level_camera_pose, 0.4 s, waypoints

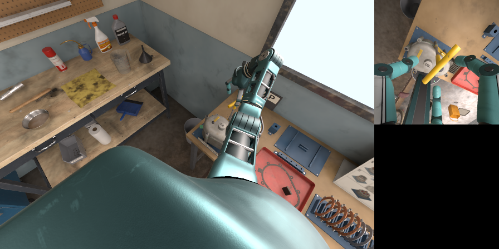R 247 572 508, 5 100 0, 72 -4 -69, 78, tips 0 -47 153, 41 24 152, -41 24 152. Base. Camera 889, 0 86 52, 100 0 0
R562643377505600500572496431078t500500500i500500500m500500500 B500500500

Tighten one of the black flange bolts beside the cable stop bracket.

R558647379500600500593499464078t500501499
